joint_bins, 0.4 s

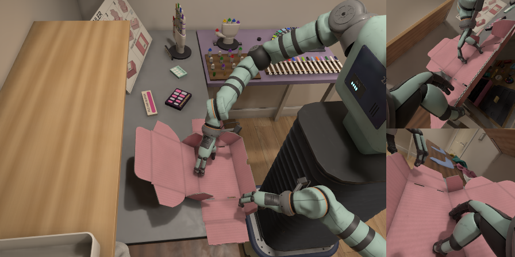R joints 45 30 -54 84 72 -56 19, 477 -20 15, -12 12 -99, 65 76 1, 63, tips 13 2 105, 17 78 106, 4 77 104. L joints 0 39 -35 128 17 -60 59, 368 149 42, 23 -17 -96, -93 25 -26, 40, tips 13 -13 105, 18 -66 105, 3 -66 105. Torso joints 280. Base. Camera 625 476 837, -11 -62 -77, -99 11 5

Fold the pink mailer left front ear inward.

128 128 128 128 128 128 128 205 128 128 128 128 128 128 128 128 128 158 127 129 119 162 116 133 127 128 128 128 128 128 128 128 128 128 128 128 128 128
